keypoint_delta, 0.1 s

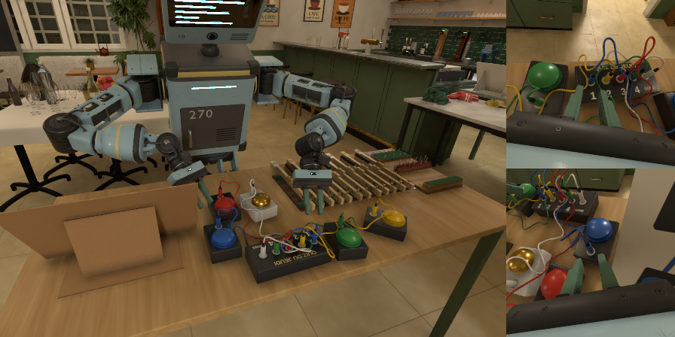R -138 488 702, 56 69 -46, -65 3 -76, 26. L 190 487 666, 2 71 -71, -100 0 -2, 26. Base. Camera 602, 1 47 89, 100 -2 0

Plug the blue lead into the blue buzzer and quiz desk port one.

R466460520500500500500500500 L506460538499500500499500500 B500500500
